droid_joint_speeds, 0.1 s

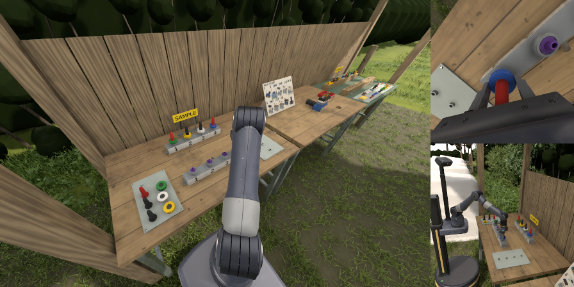R joints 42 57 55 0 67 163, 500 -391 941, 0 0 -100, 41 91 0, 54. Torso joints 546. Base. Camera 11 106 1579, 62 -41 -67, -55 -84 0

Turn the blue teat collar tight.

[0.00, 0.00, 0.00, 0.00, 0.00, 0.00, 0.58, 0.000, 0.000, 0.000, 0.00]
